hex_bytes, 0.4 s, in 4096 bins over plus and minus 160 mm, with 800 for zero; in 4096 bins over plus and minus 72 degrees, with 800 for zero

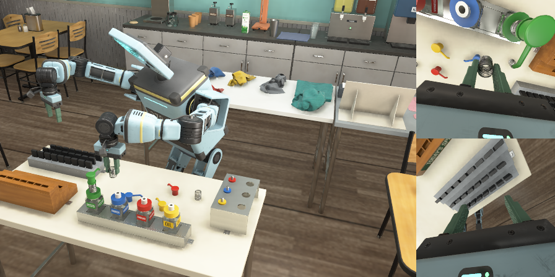R -710 798 1602, 0 100 0, -74 0 67, 75. L -360 849 1240, 0 100 0, -96 0 26, 29. Base. Camera 1049, 1 49 87, 100 -3 0

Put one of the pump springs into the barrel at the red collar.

800800800800800800528A1B3DA7127FD7FC800C3B800800800
